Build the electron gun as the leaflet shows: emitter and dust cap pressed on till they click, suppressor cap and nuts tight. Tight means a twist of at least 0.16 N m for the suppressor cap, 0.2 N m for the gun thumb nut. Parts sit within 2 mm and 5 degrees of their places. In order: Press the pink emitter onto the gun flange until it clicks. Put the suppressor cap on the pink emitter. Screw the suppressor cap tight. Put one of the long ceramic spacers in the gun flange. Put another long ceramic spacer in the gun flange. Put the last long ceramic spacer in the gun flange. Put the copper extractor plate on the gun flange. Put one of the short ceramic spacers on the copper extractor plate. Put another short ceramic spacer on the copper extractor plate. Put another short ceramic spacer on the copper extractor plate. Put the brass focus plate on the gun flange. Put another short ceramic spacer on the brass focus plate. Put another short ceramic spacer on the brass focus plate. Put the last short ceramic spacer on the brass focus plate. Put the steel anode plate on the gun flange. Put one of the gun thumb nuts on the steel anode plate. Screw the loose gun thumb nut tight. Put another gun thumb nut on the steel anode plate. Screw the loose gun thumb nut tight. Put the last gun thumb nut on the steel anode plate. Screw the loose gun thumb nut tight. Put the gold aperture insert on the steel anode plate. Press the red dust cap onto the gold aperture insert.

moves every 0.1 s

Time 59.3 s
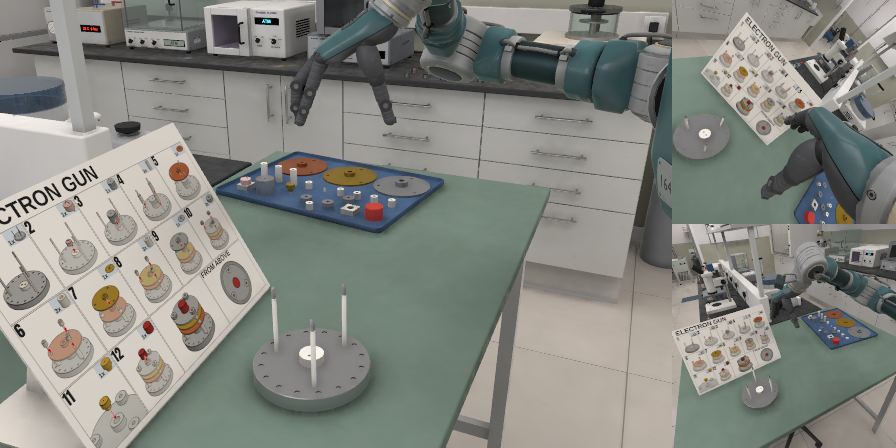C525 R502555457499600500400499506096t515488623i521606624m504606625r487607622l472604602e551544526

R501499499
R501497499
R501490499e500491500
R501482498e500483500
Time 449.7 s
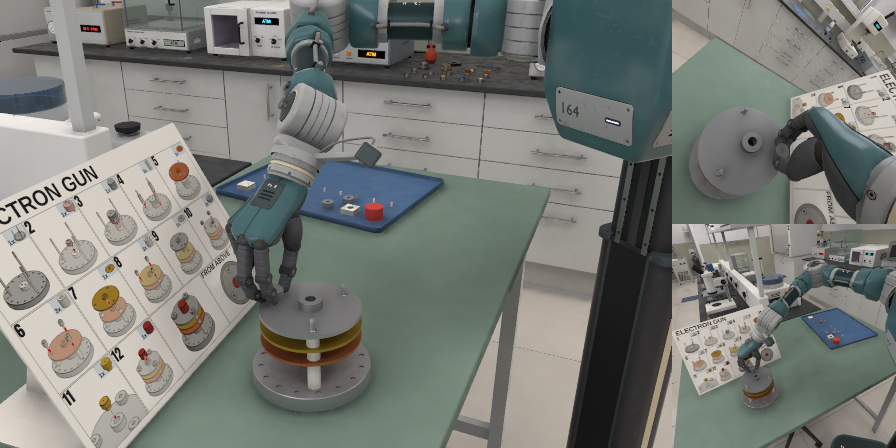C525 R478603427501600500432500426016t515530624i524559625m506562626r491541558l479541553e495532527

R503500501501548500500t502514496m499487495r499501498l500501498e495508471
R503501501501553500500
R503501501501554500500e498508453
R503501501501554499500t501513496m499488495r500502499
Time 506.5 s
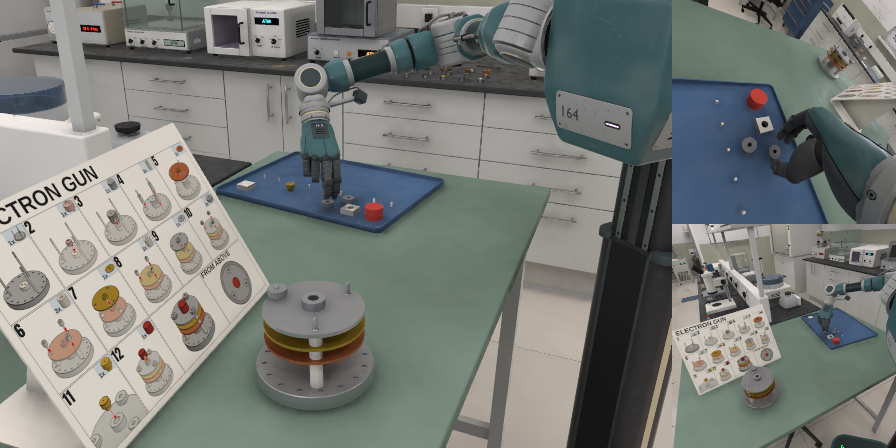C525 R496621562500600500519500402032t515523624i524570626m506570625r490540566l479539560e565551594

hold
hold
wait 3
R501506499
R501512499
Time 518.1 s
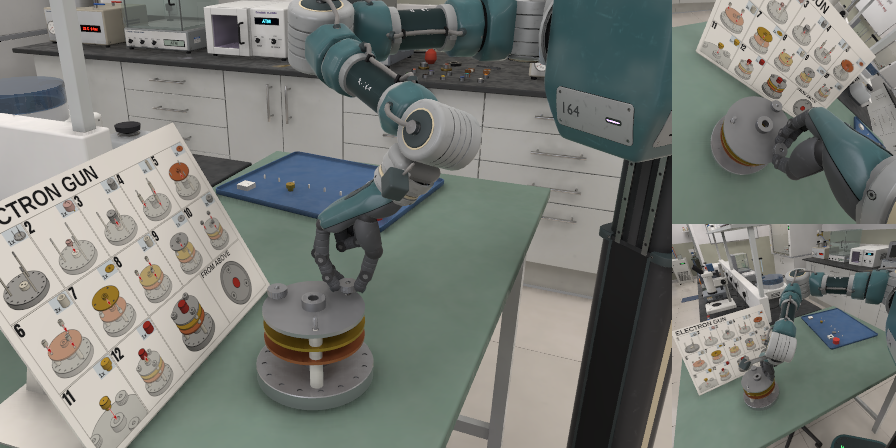C525 R502601430499600499408500539016t515531624i524561626m506563625r490542556l478541551e495534494

R504500501501497499500t500499500i500501500m500501500e501488498
Rt500498500i500501500m500501500e501484497
R503500500500497500500t499498499i499501499m500501499
R502500500500494500500t499497500i499501500m500502500
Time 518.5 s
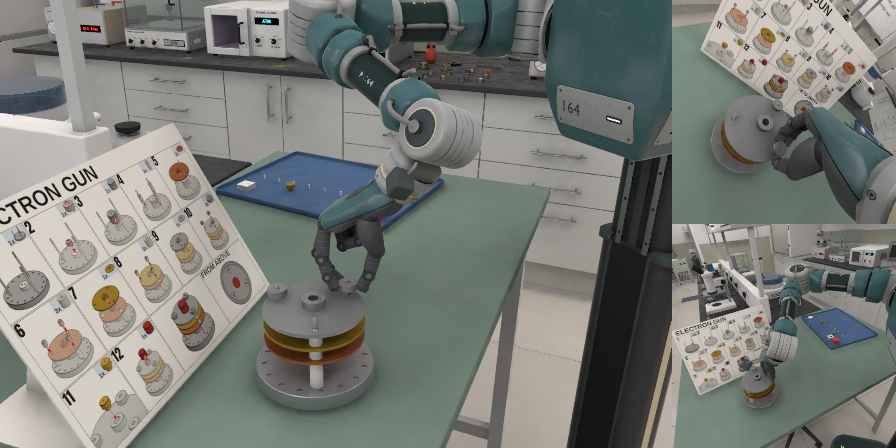C525 R502601430500600500406500535021t516529624i525564626m507565626r490542556l478541551e495530494

R501500500500489500500t500495500i499506499m500505499r500499502l500499501
R501500500500482500500t500496500i499506499r500497503l501497503
R502500500500469500500m500503500r500498506l500498505
R501500500500456500500i500501500r500499504
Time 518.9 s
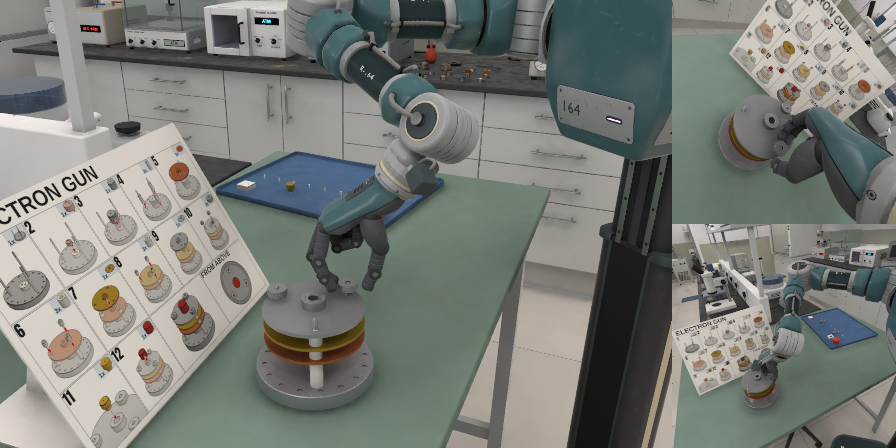C525 R502601430500600500400500506031t515524624i523570625m507570625r490540559l479539554e494528500

R501499500499451501500r500500503l500500503
R501499500499450501500m500499500r500500502l500501503
R501499499499449500500r500500502e503492547
R501499499499450500500r500500502l501500502
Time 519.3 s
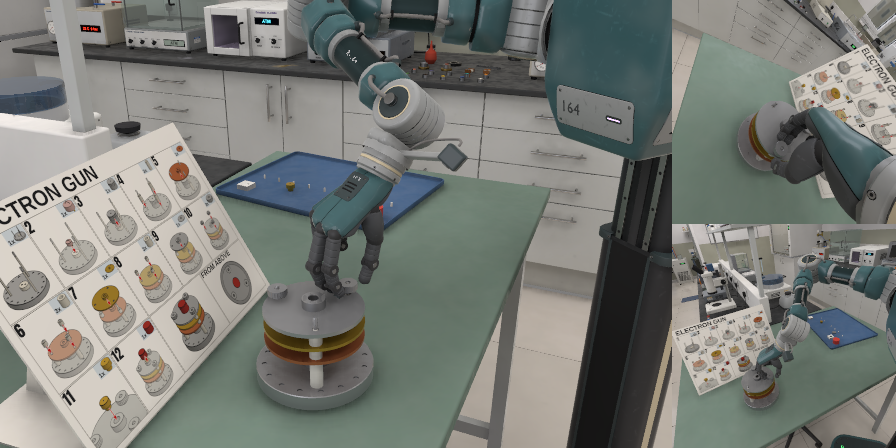C525 R502601430500600501423501436030t515524624i524570625m507569626r490540563l478540558e494525519

R501499500499454500500r500500502
R501499500499457500500r500500502l501500501e506481518
R501499499499463500500r500500502l500500501
R501498498499471500500
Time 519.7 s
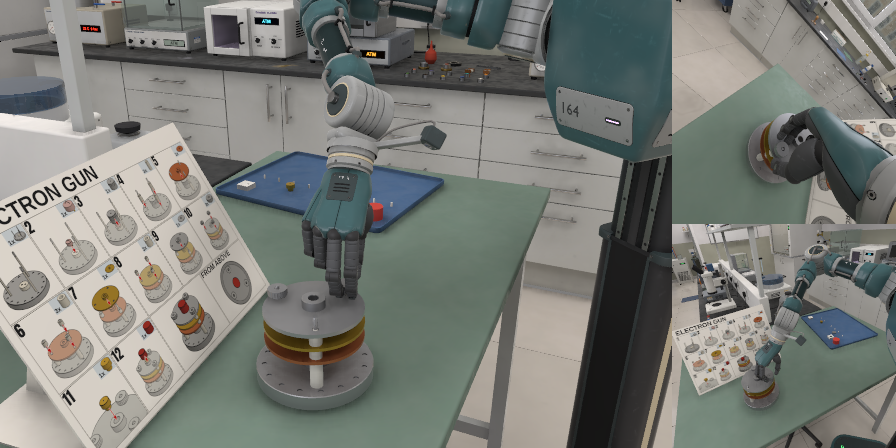C525 R502602431500600501477501403030t515524624i524570625m507569625r490540565l479539559e496517527

R500498498499476500500
R499499499499478501500e499505502
R499499500499477501500
R500500501500474500500
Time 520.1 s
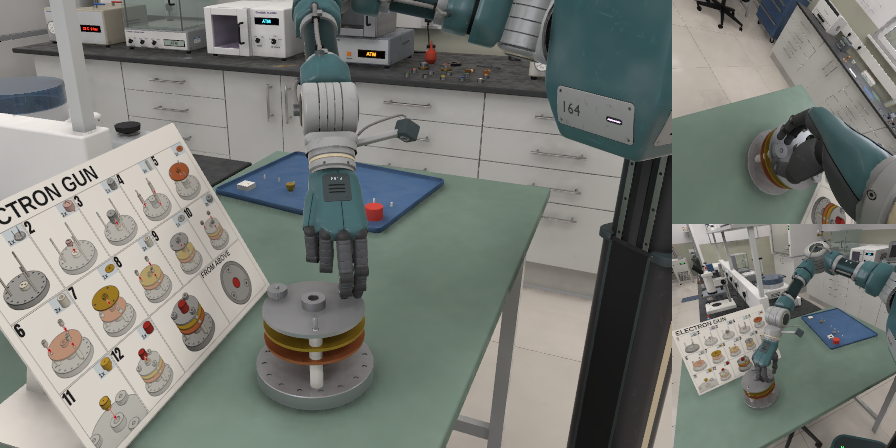C525 R502601430500600500512500401030t515524624i524570625m507569625r490540566l478539559e496517527

R502500500500471500500
R503500499500469500500
R502500499500462501500
R501500499500454501500e495524474
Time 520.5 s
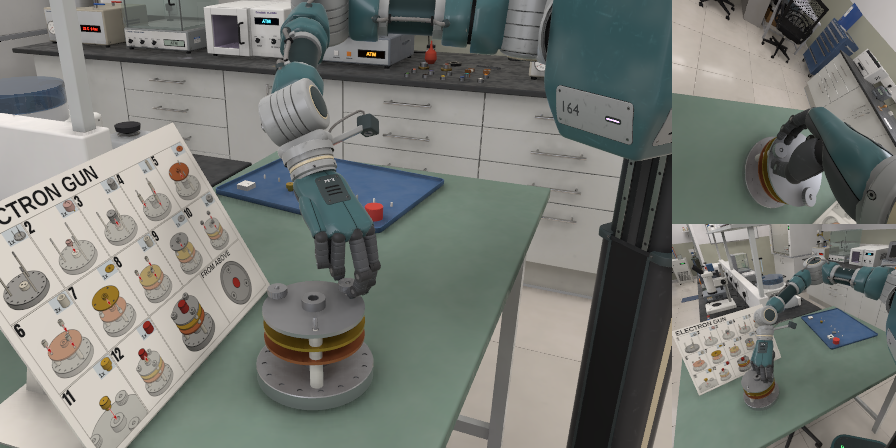C525 R502601430500600501558501418030t515524624i524570625m507569625r490540566l478539559e494530525

R501501499500451500500
R502501499500450500500e497509457
R502500500500449500500
R502499500500449501500
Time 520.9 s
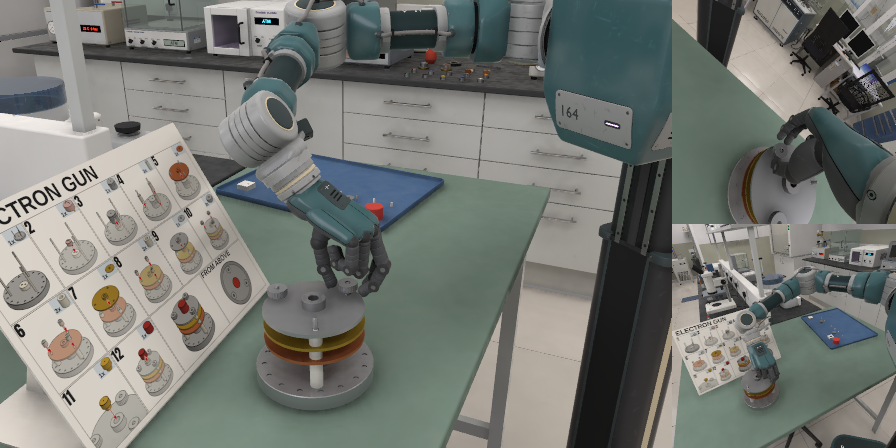C525 R502601430501600499598499480030t515524624i524570625m507569625r490540566l478539559e493536509

R502500500500449501500e505501452
R501501500501449502500
R501501500501450502500e508493460
R501501500500451502500
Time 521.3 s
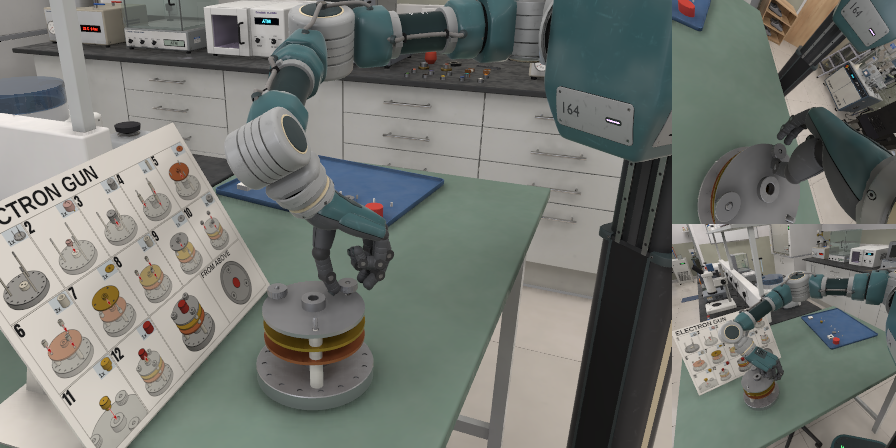C525 R503601430501600499585499553030t515524624i524570625m507569625r490540566l478539559e496535491

R500499500500466502500
R500499500501486502500
hold
hold
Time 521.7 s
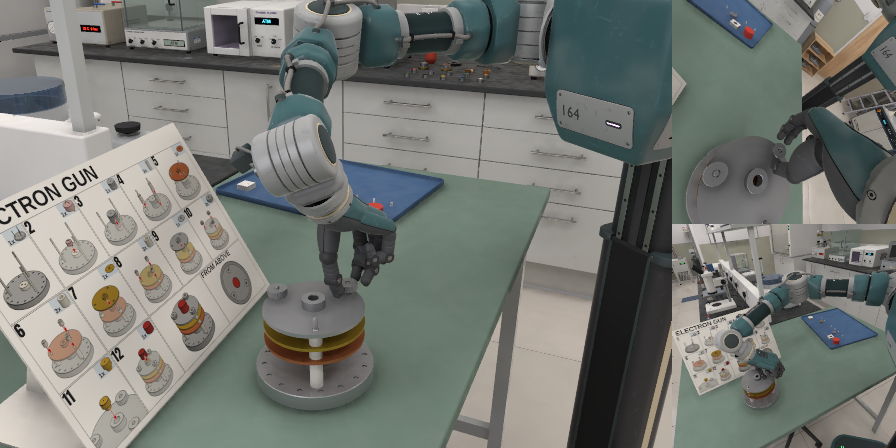C525 R502601430501600500565500576030t515524624i524570625m507569625r490540566l478539559e497534486

hold
hold
R502500499500501500500t500503500i500496500m500495500
R502500499500502500500t500504500i500495500
R501500500500503500500i500495500m500494500
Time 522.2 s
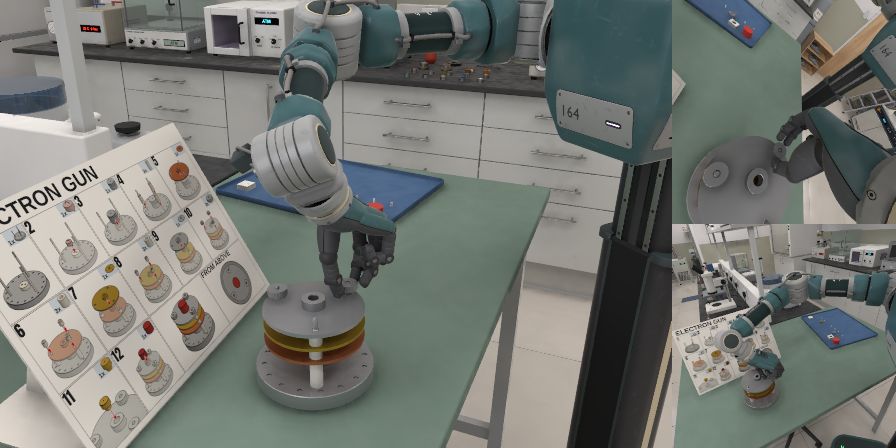C525 R502601430500600500566500575025t515526624i524567625m507566626r490540566l478539559e497535486

R501499500500503500500t500503500i500495500m500494500
R501499500500503500500t500499500i500495500m500494500
R502500500500505500500i500495500m500494500
R502500500500511500500t500501500i500499500m500499499
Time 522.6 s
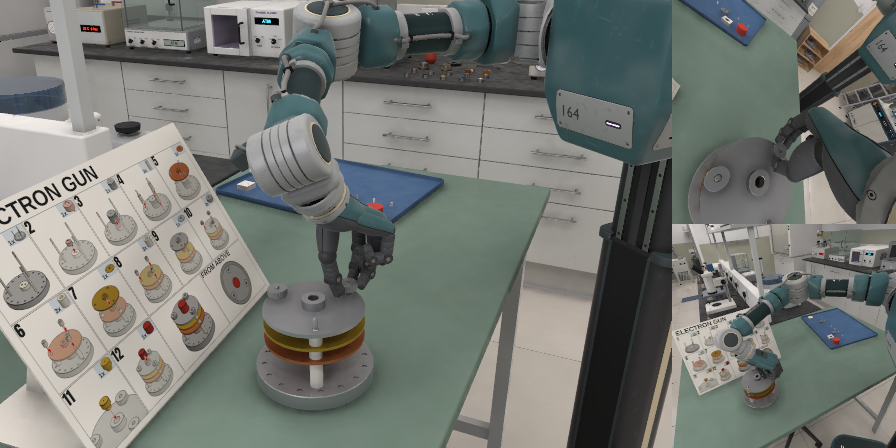C525 R502601430500600500570500572020t515526624i524562626m507560626r490540566l478539559e497535487

R501500499500518500500t501508498i499498499m500498498r500500499l500500499
R500500499500531500500t501514497i499496498m499496497r500500497l501500497e495502517
R501500500500544500500t502516496i499494498m499493497
R501499501500549500500t503516496i499492498m499493497r500500497
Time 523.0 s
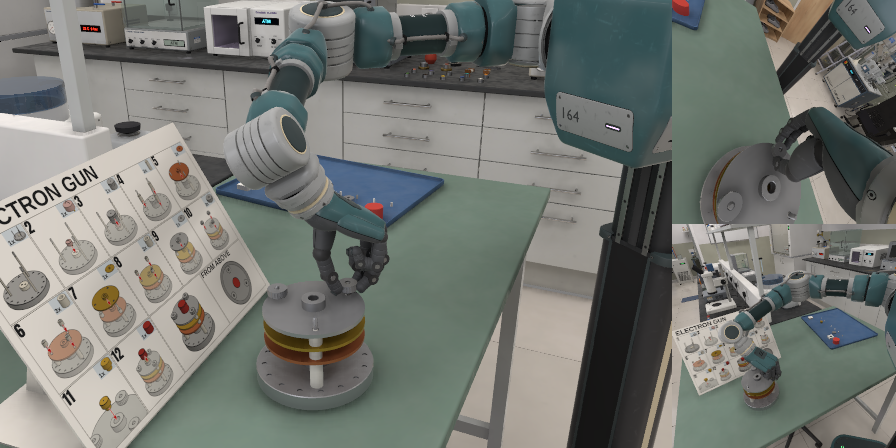C525 R502601430500600500594500534017t514529624i524561625m506559625r490540564l479539557e495536495

R501499501500550500500r500500497l501500498e494500541
R501499501500551500500t504516495i499492497m500492497l500500498
R501499501500551500500r500500497l500500498e498495545
R501498501500551499500r500500497l500500498
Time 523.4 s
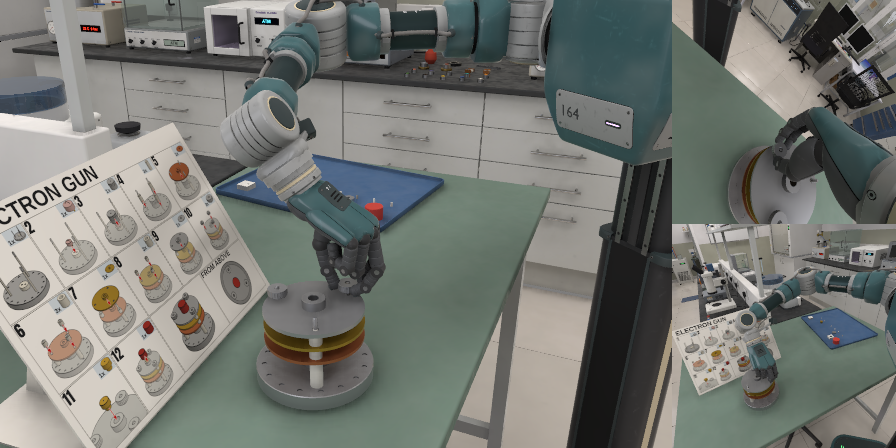C525 R502602430499600500591501459016t513530624i524561625m506560625r490540561l479539555e493535514

R502498501500550499500e503489540
R502498501499547500500t504515496r500501498l500501498
R503498501499543500500e505474522
R504498501500537500500e505466508
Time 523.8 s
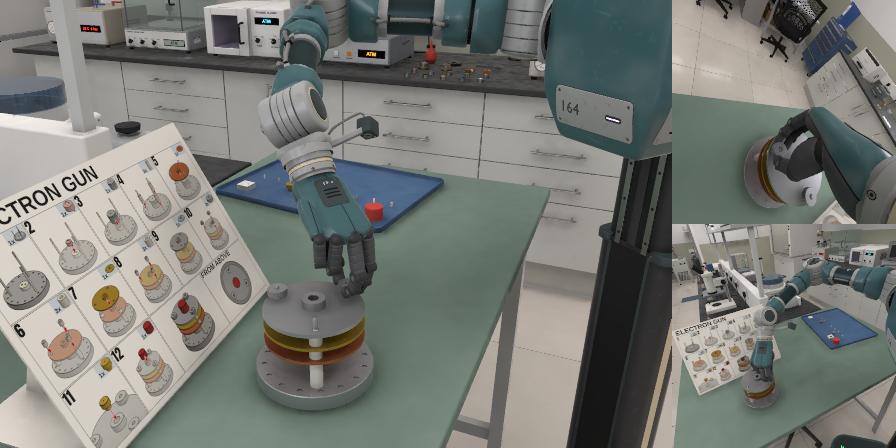C525 R502602430500600500543500410016t514530624i524562625m506560625r490540558l479540553e495528528

R504498500500529500500t505515496i498491497m499491496r499501498l500501499e505464499
R504498500500523500500e506463492
R504498501500521500500e506469491
R505498501500521500500r500502499l500501499e503488497
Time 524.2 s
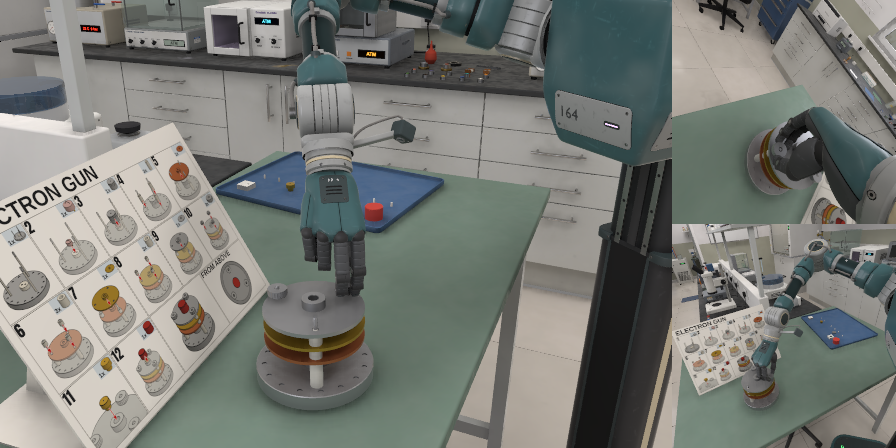C525 R501602430500600500505500400016t514530624i523562625m505560625r490541556l478541552e497513525

R506499501501524500500e498512507
R505499501501527500500e495530512
R505499500500528500500e495533508
R505499500500532500500
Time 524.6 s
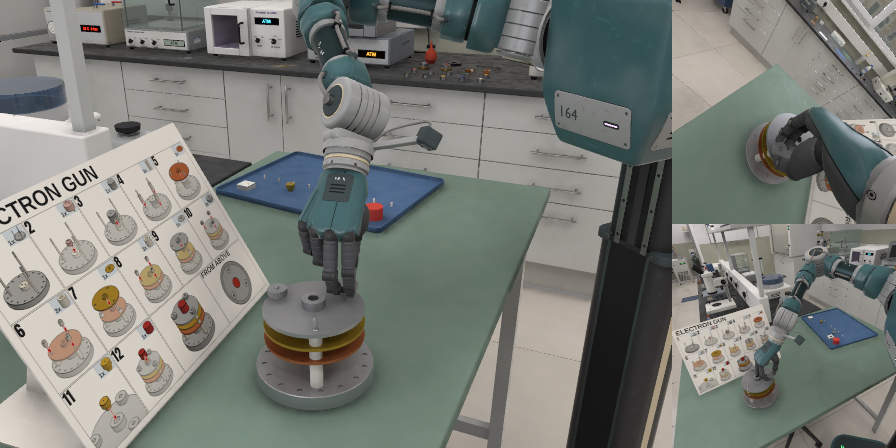C525 R501602430500600500466500406016t514531624i523562625m505560625r490543556l478542551e496522529

R505499500501541500500
R505499499501548500500e494514468
R505499499500550500500i498489496e495509459
R504499499500550500500e497508455
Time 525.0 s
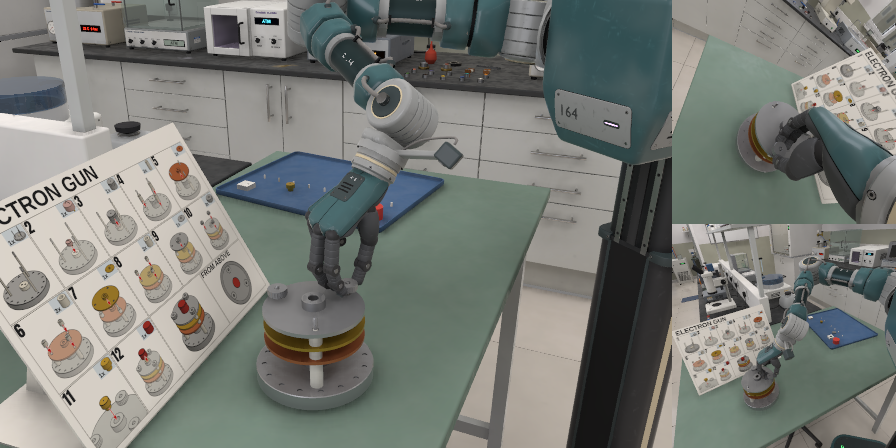C525 R501602430501600500414500448016t515531624i523563625m505560625r490543556l478542551e494528518

R504499498501550500500e500510451
R504499498502550500500e502512453
R504499498502550500500e505505455
R504499498501541500500e507492462
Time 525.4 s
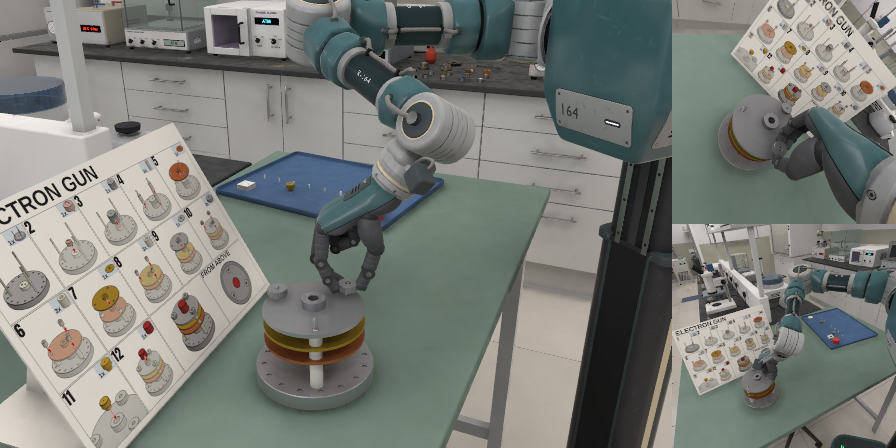C525 R502602430501600500402501521016t516531624i523563625m505559625r490543556l478542551e494532498

R504498498501521501500e504490481
Rt502514496e502496492
hold
R503499498500500500500
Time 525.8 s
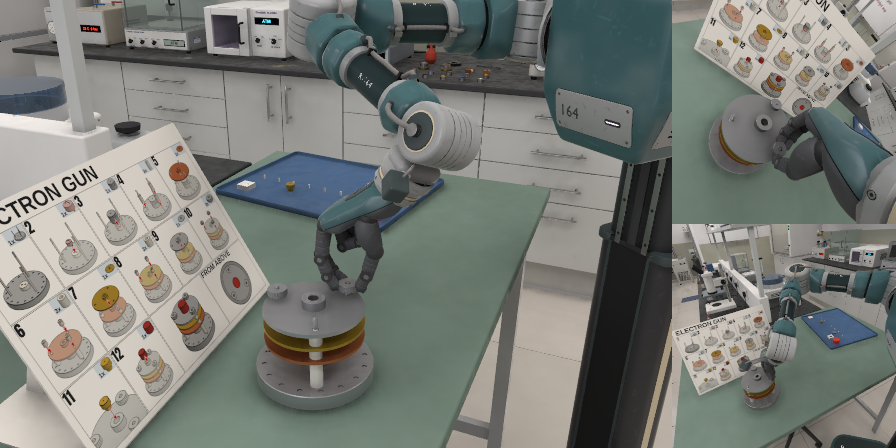C525 R502601430500600500408500539016t516531624i523563625m505559625r490543556l478542551e495529493

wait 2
R502500499500500500500
hold
R502499499t501514495i499489497
hold
R501500499500500500500
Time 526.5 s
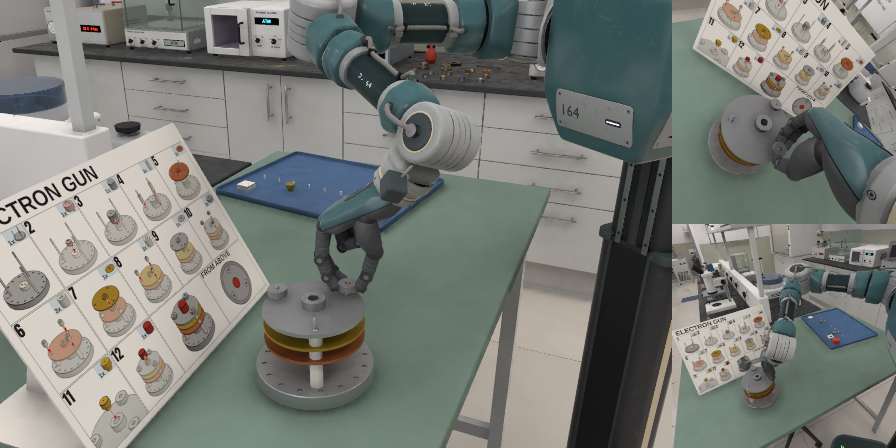C525 R502602431500600500408500540016t515530624i523562625m505559625r490543556l478542551e495529493

hold
Rm501493498
hold
R502499499t501512497i499493498m500495498
R503499498500498500500t500504499i500498499m499498499
R504498498500497500500t500499500i500501500m499500499
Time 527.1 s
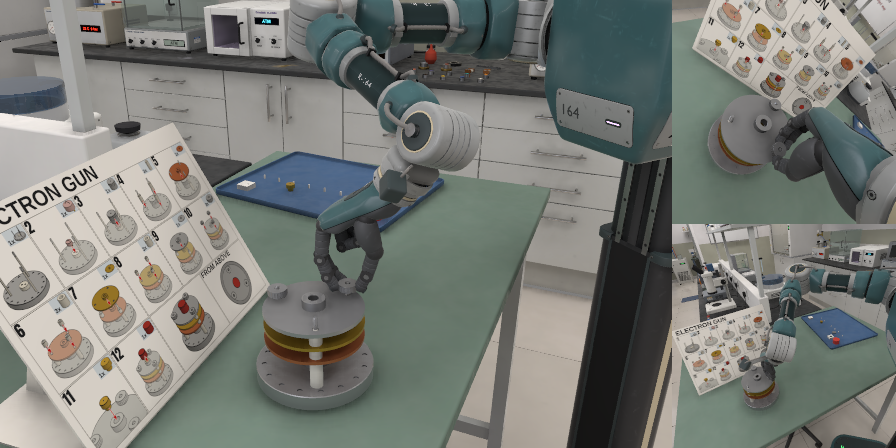C525 R502601431500600500408500540016t515530624i524562625m506559625r490543556l478542551e495529493

R503498498500497500500i500501500m499501500
R503499498500497500500t500497500i500501500m500501499
R502499499500496500500t500497500i500501500m500501499
R502499499500494500500t500495500i500504499m500506499r500499501l500499501
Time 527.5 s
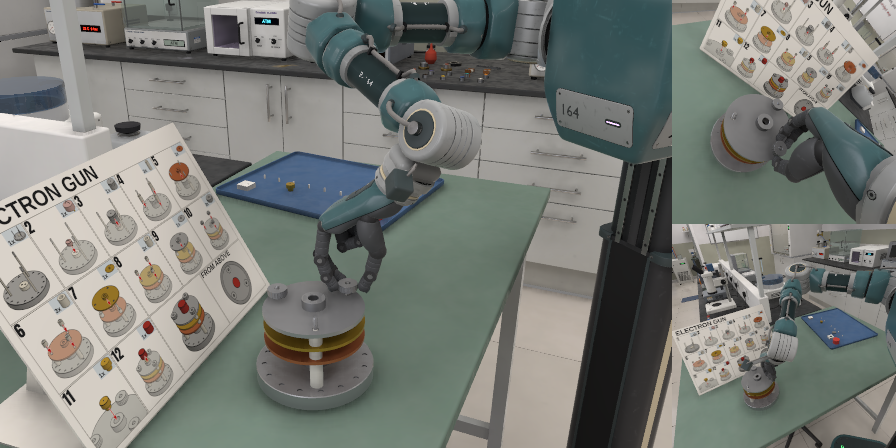C525 R502601430500600500406500535022t515527624i524566626m505562625r490543556l478542551e495529493

R502499499500489500500t500497500i499504499m501508499r500497503l500500503
R501499499500482500500i499504499m501509500r500498506l500499504
R500500500500468501500i500502500m501504500r500499504l501498506e496490526
R501500501499455501500t500500501i500500501m500500501r500500503
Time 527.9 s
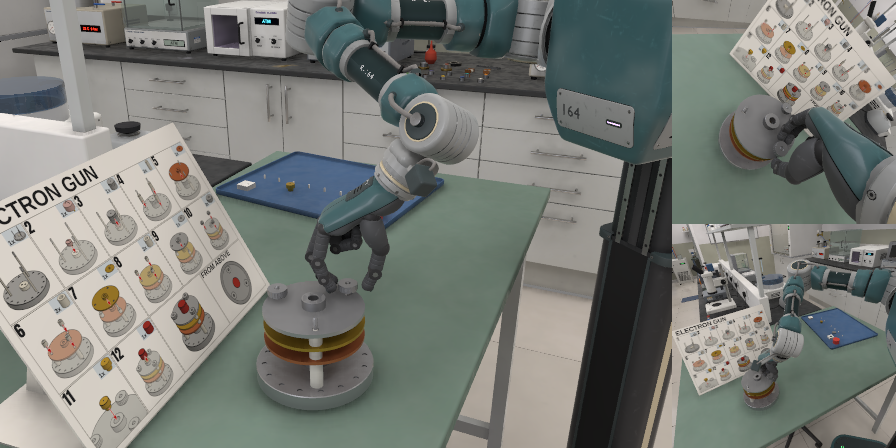C525 R502601430500600500400500506031t515524624i523570625m506571625r490540561l478541555e494527499

R502499501499450501500r500500502l500499502e497488547
R502499500500448500500i500499500r500500502l500500502
R501499499500448500500r500500502e503491546
R501499500499449500500r500500502
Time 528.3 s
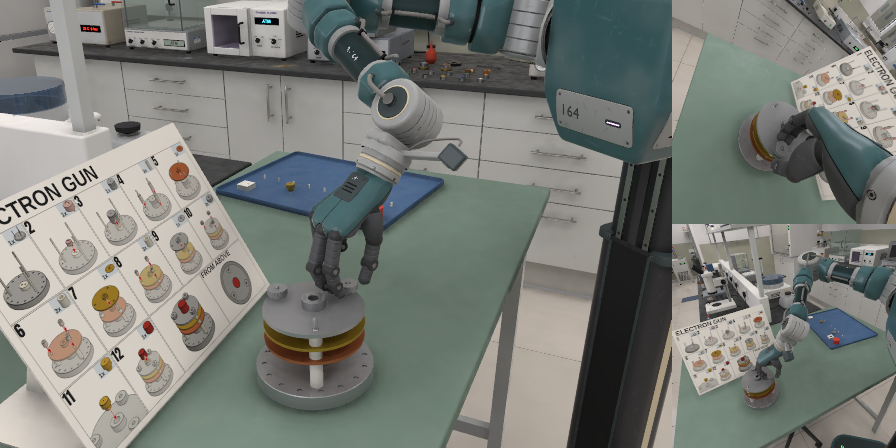C525 R502602430500600501424501435030t515524625i523569625m506569625r490540563l478540558e494522519

R501499500499451500500r500500502e506485530
R502500499499454500500r500500502e507473511
R501499498498463500500l501499501e508465495
R500498498498474500500r500500501
